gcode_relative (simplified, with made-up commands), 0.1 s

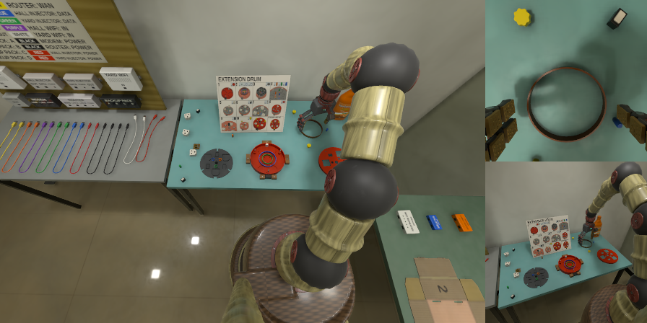R 637 -222 30, 0 -1 -100, 17 -99 1, 130. Base. Camera 42 184 856, 45 -4 -89, -8 -100 0

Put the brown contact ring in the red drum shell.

G91 G1 X0.8 Y-0.6 Z-1.7 A0.1 B0.5 C0.0 S130.0
